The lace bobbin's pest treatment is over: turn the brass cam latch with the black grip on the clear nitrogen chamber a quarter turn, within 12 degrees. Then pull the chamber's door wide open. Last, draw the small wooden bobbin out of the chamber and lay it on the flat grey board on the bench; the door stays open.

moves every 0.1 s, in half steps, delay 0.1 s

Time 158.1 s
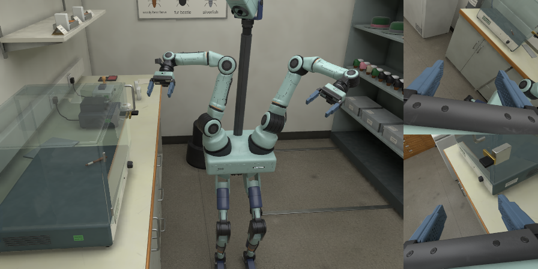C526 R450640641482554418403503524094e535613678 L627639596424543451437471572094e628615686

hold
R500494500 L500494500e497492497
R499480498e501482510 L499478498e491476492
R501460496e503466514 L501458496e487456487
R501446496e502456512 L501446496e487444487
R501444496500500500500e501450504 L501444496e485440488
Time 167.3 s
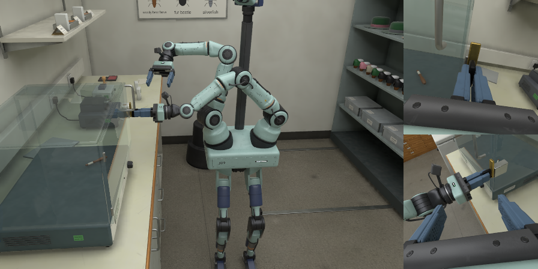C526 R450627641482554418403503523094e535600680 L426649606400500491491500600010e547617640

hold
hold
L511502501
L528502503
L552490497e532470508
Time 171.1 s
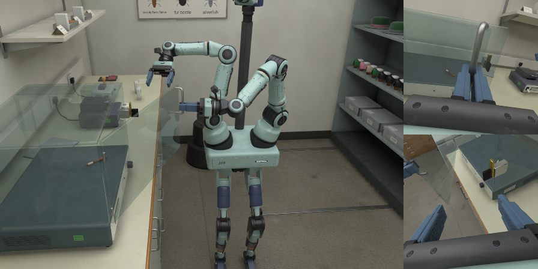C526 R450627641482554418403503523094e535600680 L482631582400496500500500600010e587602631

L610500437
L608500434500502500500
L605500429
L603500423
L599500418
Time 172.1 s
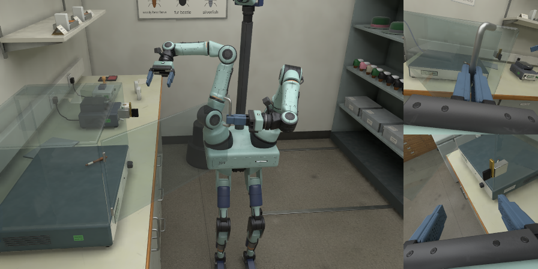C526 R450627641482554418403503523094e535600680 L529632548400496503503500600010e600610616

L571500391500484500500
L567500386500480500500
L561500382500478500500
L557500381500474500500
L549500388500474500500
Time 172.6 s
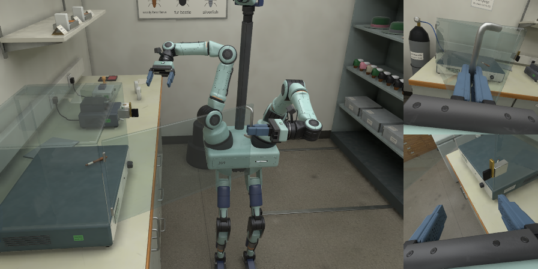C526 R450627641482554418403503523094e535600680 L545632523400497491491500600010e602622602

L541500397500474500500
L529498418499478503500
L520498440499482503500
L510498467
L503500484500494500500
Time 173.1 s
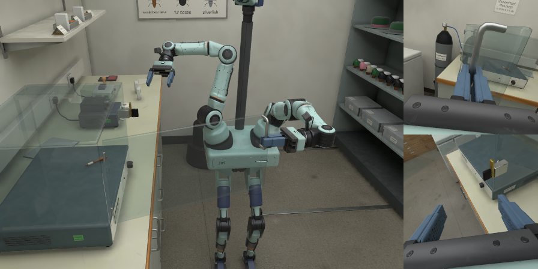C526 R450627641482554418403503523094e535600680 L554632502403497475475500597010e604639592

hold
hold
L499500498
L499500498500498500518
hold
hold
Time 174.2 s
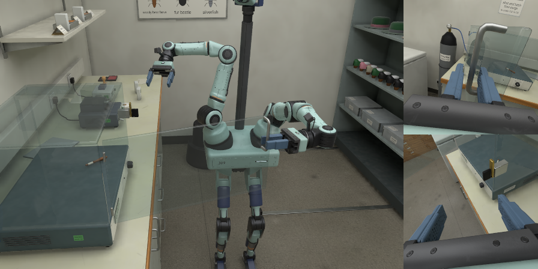C526 R450627641482554418403503523094e535600680 L555632501404496473473500596028e605640591

L591506526499494498500e532452533
L587518534501488496500
L568532538500484494500
L532546550502482493500
L502552563504482492500
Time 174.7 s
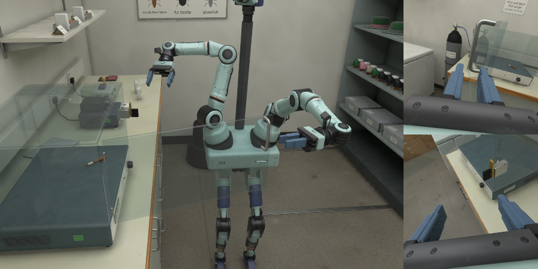C526 R450627641482554418403503523094e535600680 L573634507406498466466501594028e611627600

L475556574506484492500
L461560577506482492500
L443564568508480491500
L432566555508476491500
L422566531509470490500e474468541
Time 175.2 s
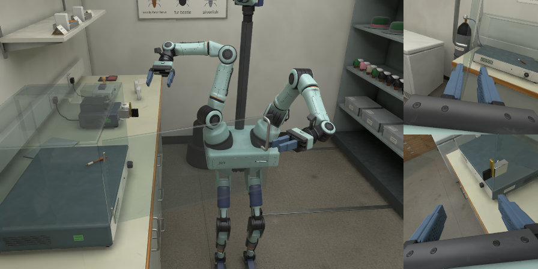C526 R450627641482554418403503524094e535600680 L568647522413504452452500587028e611610617

L422566507509468489500
L440554480509470489500
L466540461508474491500
L492522456504482494500
L505510460
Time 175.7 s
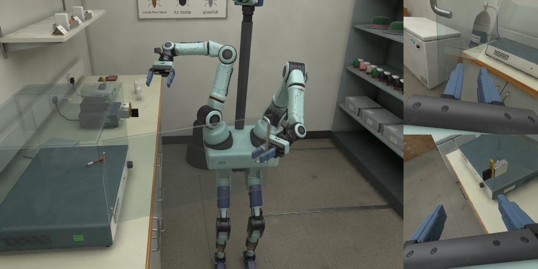C526 R450627641482554418403503524094e535600680 L553660523427514434433500574028e604606621

L517502458500494500500
L523500450500492500500
L529500429500488500500
L532500413500486500500
L534500402500484500500
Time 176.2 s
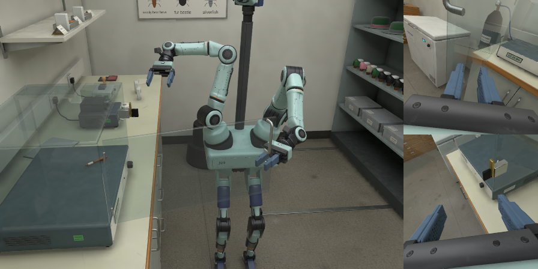C526 R450627641482554418403503524094e535600680 L557661511432516428427500569028e602610615

L533500398500482500500e476546449
L528498397500482500500e474552448
L524500397500482500500e476558447
L520498396500482500500e479566446
L518500397500482500500e481574445
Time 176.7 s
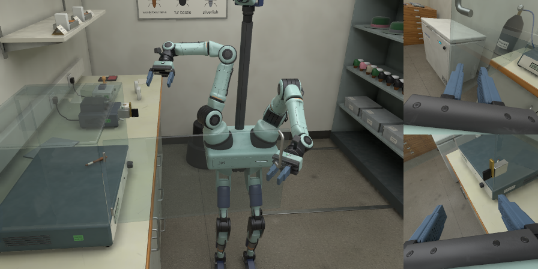C526 R450627641482554418403503523094e535600680 L563661488442516420419500559028e597621603

L512500405498484501500e482578447
L510500416498486501500e486582452
L505498435498488501500e489572461
L504498454500492500500e493556473
L500498477
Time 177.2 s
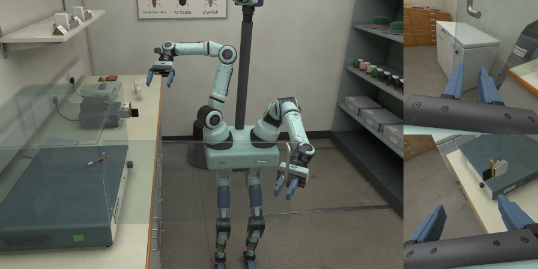C526 R450627641482554418403503523094e535600680 L566661468451516414413500549028e593639592

hold
hold
hold
hold
hold
R502502480501492502480 L508500512
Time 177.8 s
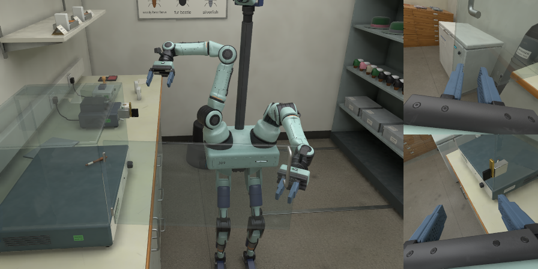C526 R450627641482554418403503524094e535600680 L566661465453516413412500548028e593643590

R500506458501484504460 L517500530
R501514422502474506500 L531498561
R499522397503470508484 L541500583
R497526379503472508500 L547500594e528408562
R494530375503480508500 L545502588
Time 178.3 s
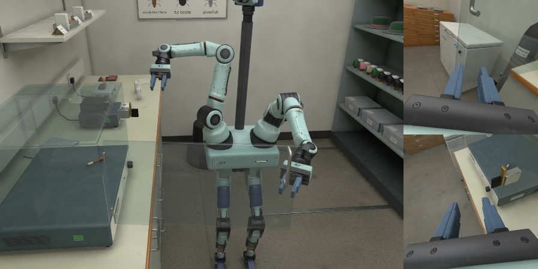C526 R450629629492554417400500510040e530599680 L571661474453515413412500547028e596630597

R492534376502492506500 L535500571
R490536377504504505500 L526500550
R486540378503516503500 L513500527
R483542381503524503500 L508502510
R480546386503534501500
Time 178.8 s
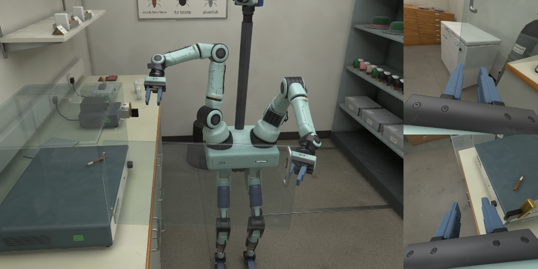C526 R448637600494557418400495504040e521596674 L579661489453515413412500548028e601618606

R476544392500542500500
R475544403500546500500
R477540413498546501500
R475538420496546501500
R472538423494546502500
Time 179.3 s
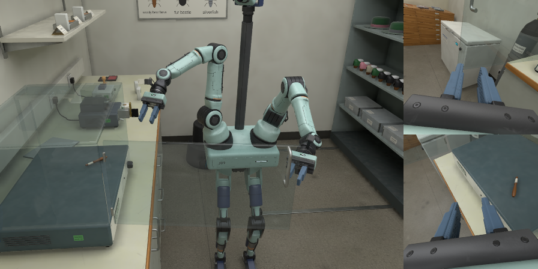C526 R443647576470558424406495533040e519594663 L579661489453516413412500548028e601618607

R466538425491544505500
R458538428488542508500
R441542444489542510500
R422546463492544507500
R408550491497544499500
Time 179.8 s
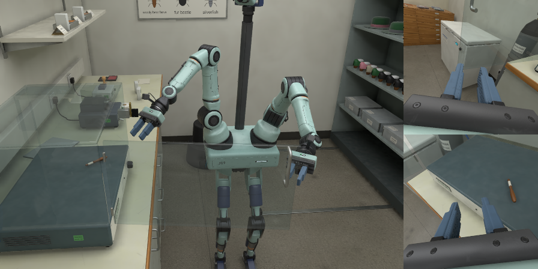C526 R434656559444551435422494563040e508594651 L579661489453516413412500548028e601618607

R405550511502544493500
R410548526504542486500
R418546532505540484500
R431542534504536482500
R443536530505532484500
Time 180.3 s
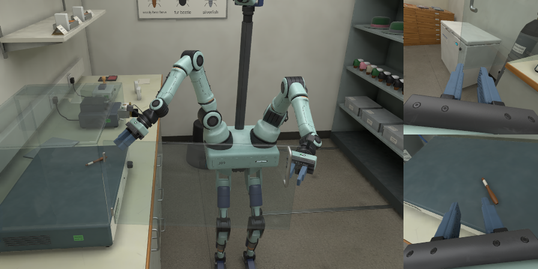C526 R414668561429556457447498585040e489598642 L579661489453516413412500548028e601618607

R457528523504526486500
R470520517502518489500
R484510510
R493504504499504498500
hold
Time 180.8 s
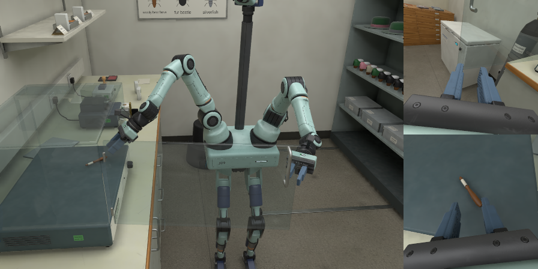C526 R405674566429564472464500593040e481602640 L579661489453516413412500548028e601618607

hold
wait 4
L500502500
hold
hold
R485506494502500499506
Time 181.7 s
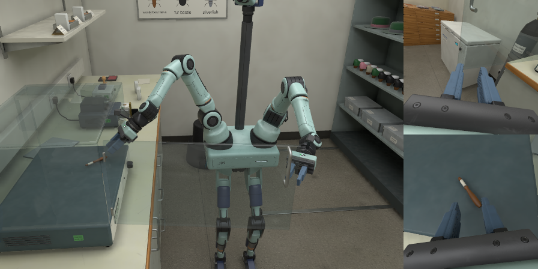C526 R404674566428564472464500593040e481602640 L579661489453516413412500548028e601618606

R469514489501500497500
R459526484
R457532485501500496500
R466534486501500497500
R473530490
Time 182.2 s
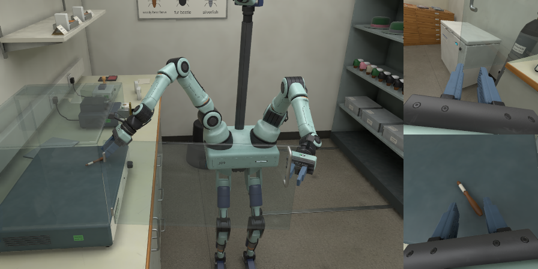C526 R398678564429566473464500593046e474606638 L579661489453516413412500548028e601618606

R483524493
R490516497500500500500
R496510499
R497506499
hold
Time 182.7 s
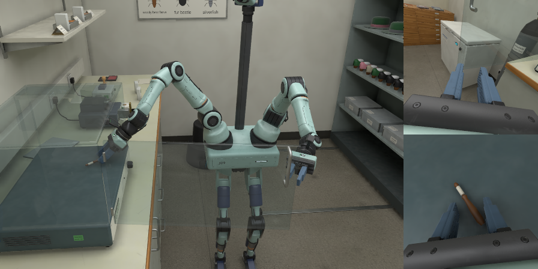C526 R394683563430566473464500593046e468610636 L579661489453516413412500548028e601618606

hold
hold
R500502500500500500462
hold
hold
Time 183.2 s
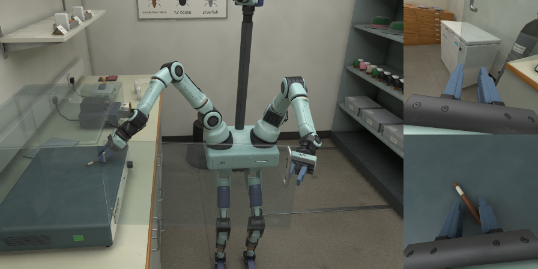C526 R394683563430566473464500593017e468610636 L579661489453516413412500548028e601618606

hold
hold
hold
R505494502
R513478506
R525464511
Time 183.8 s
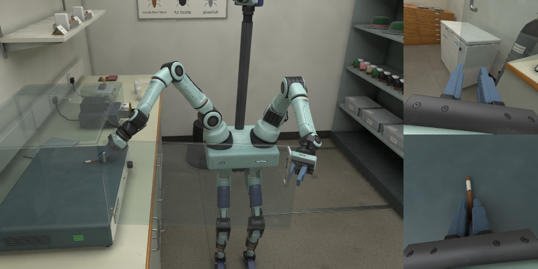C526 R394683563430566473464500593013e468610636 L579661489453516413412500548028e601618606

R535462516
R534472514
R520486508
hold
R500500500
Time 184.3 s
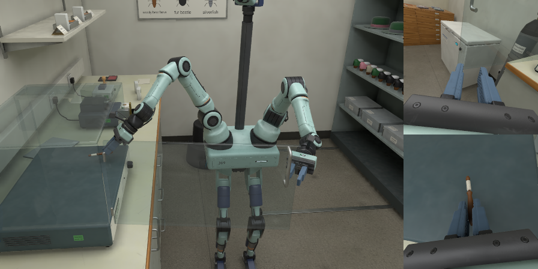C526 R400676565430566473464500593013e476605639 L579661489453516413412500548028e601618606

hold
hold
R520496510502500495500
R546494522503502490500
R577490539506504485500
R598488553507506483500e594460523
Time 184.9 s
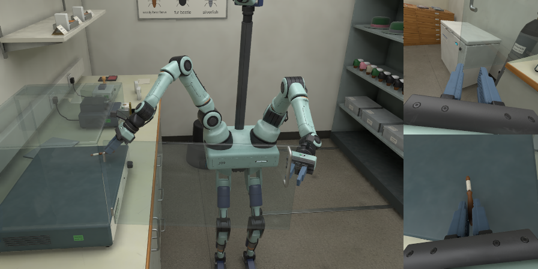C526 R404676567432568474465500594013e479603639 L579661489453516413412500548028e601618606

R610486564507510483500e606462527
R610488570507514485500e608468533
R609490577509518489500e602478539
R601494586509520490500e598484545
R587500599509524490500e592492547
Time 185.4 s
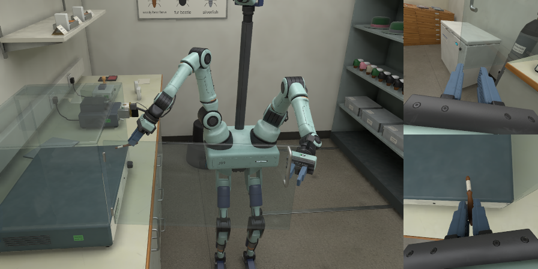C526 R427673581438577483473499596013e502595646 L579661489453516413412500548028e601618606

R567508610508528493500
R534520617507526496500
R501530620505524496500
R463538614503520497500
R435540600502516499500
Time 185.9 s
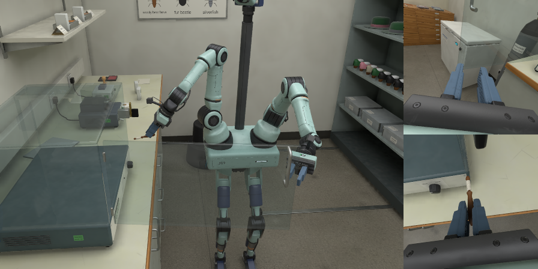C526 R440676606440580499491495599013e520594656 L579661489453516413412500548028e601618606

R412538583501510502500
R399534570501508504500
R388530557499506504500e428502457
R383526546500504506500e416506457
R378520537498502507500e406512465
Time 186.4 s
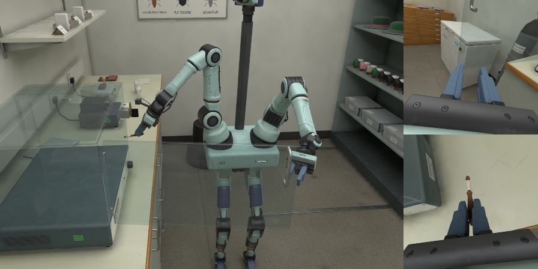C526 R421684625440580505500494600013e510594651 L579661489453516413412500548028e601618607

R374518528498500507500
R370516523498500507500
R370514517499500509500
R369510513499500509500
R368510509499500509500
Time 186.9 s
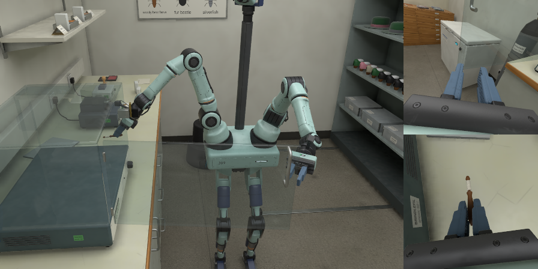C526 R393689632436577505501495600013e487598645 L579661489453516413412500548028e601618606

R367510507497500510500
R368510505497500510500
R368510503497500510500
R368510498497498510500
R368512498497498510500
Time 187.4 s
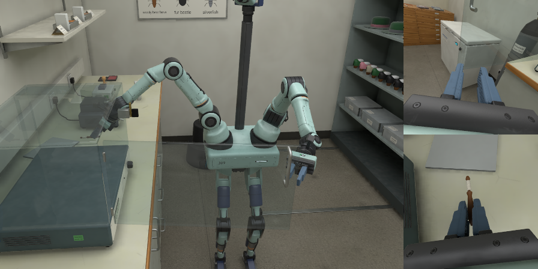C526 R363692634432573504502497600013e465610645 L579661489453516413412500548028e601618606

R368516498497498510500
R370520496497500510500
R373526494497500510500
R391534495
R412540496498502507500
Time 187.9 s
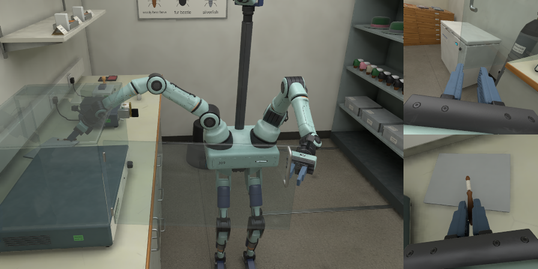C526 R333696634427569502502499600013e445630648 L579661489453516413412500548028e601618606

R446540495
R473536494
R490526497 L502500499
R497518499
hold
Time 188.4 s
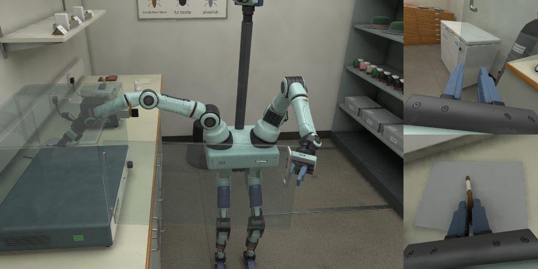C526 R321704633425566502503499600013e436648648 L579661489453516413412500548028e601618606

hold
hold
R502500499500500500523
hold
hold
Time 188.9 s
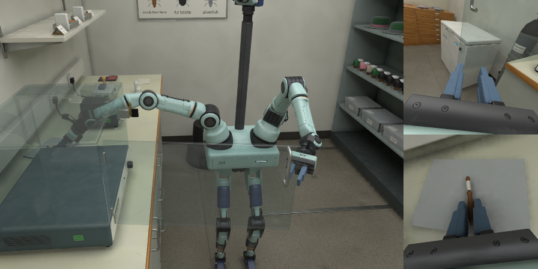C526 R321706633425566502503500600031e436648648 L579661489453516413412500548028e601618606

hold
R500496500
R508482499
R518462498
R535436499
R548418498
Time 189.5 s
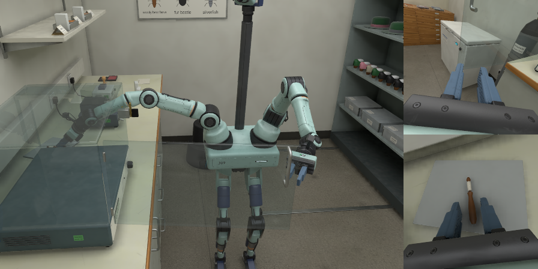C526 R323703633425566502503500600036e437645648 L579661489453516413412500548028e601618606

R555416500499500503500
R554426498
R544444500
R531460498
R517480501
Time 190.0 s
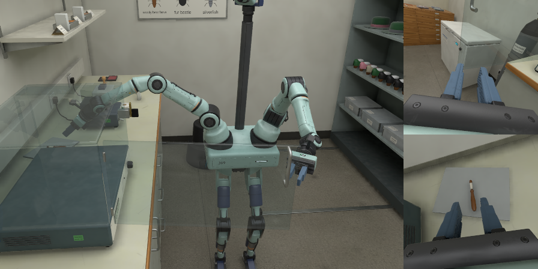C526 R334686633424565502502500600036e448626648 L579661489453516413412500548028e601618606

hold
hold
hold
hold
hold
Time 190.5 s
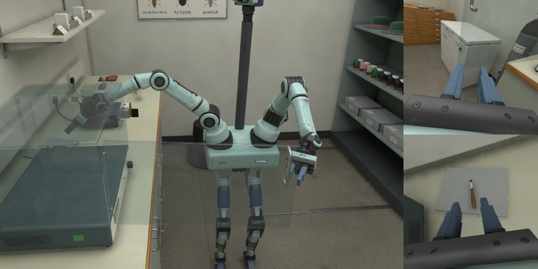C526 R336683633424565502503500600036e450623649 L579661489453516413412500548028e601618606

hold
hold
hold
hold
hold
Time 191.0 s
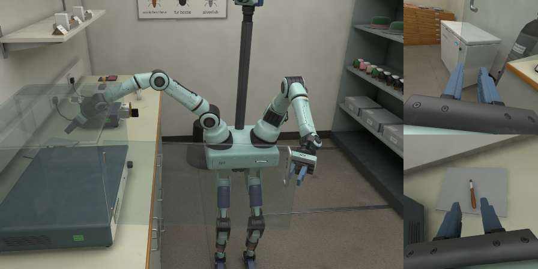C526 R336683633424566502502500600036e450623649 L579661489453516413412500548028e601618606

done
